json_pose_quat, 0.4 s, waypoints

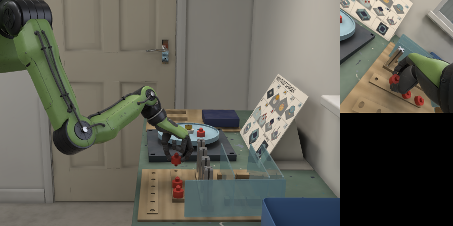R 448 -372 87, 0 0 -100, 68 -74 0, 26, tips 15 26 124, 24 66 126, 6 68 125, -10 41 59. Base. Camera -599 -1340 627, 70 67 -27, 69 -72 1
{"arm": {"position": [0.448, -0.372, 0.087], "rotation": [0.000, -0.932, -0.363, -0.002], "gripper": 0.026, "thumb": [0.015, 0.026, 0.124], "index": [0.024, 0.066, 0.126], "middle": [0.006, 0.068, 0.125], "ring": [-0.010, 0.041, 0.059]}, "base": [0.000, 0.000, 0.000]}

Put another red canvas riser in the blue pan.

{"arm": {"position": [0.449, -0.371, 0.087], "rotation": [0.001, -0.932, -0.363, -0.001], "gripper": 0.011, "thumb": [0.015, 0.032, 0.123], "index": [0.023, 0.062, 0.125], "middle": [0.006, 0.066, 0.124], "ring": [-0.010, 0.042, 0.058]}, "base": [0.000, 0.000, 0.042]}
